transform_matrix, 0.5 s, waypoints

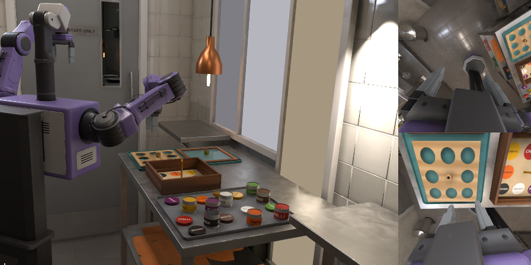R 552 -149 180, -1 0 -100, -60 -80 1, 48. L 499 309 472, 0 0 -100, 0 -100 0, 94. Base. Camera -972 -954 561, 91 34 -22, 36 -93 4
right matrix: 0.801 -0.598 -0.008 0.552 -0.598 -0.801 -0.004 -0.149 -0.004 0.008 -1.000 0.180; gripper: 0.048
left matrix: 1.000 0.000 0.001 0.499 0.000 -1.000 0.001 0.309 0.001 -0.001 -1.000 0.472; gripper: 0.094
base: 0.000 0.000 0.000

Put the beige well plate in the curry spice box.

right matrix: 0.672 -0.740 0.002 0.625 -0.740 -0.672 -0.001 -0.152 0.002 -0.001 -1.000 0.074
left matrix: 1.000 0.000 0.000 0.499 0.000 -1.000 0.000 0.309 0.000 0.000 -1.000 0.472
